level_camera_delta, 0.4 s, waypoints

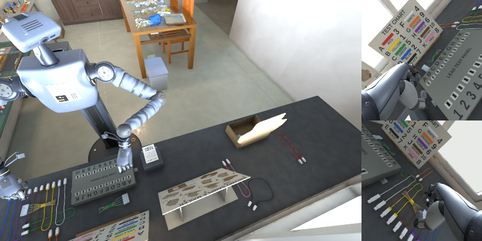R -765 902 212, 3 100 -3, 59 -4 -81, 19, tips 17 23 107, 17 71 108, 6 44 74, -10 40 66, -21 39 60. L -293 890 348, -1 100 -3, 2 3 100, 19, tips 17 -23 107, 17 -71 107, 6 -43 74, -10 -40 66, -21 -39 59. Base. Camera 1012, 2 80 60, 100 -2 0

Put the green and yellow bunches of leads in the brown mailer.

R463531441501533501499t500499500i500500500m500500500r500500499l500500500 L443526365505464500501t500500500i499500500m500500501r500500500l500500501 B500500500
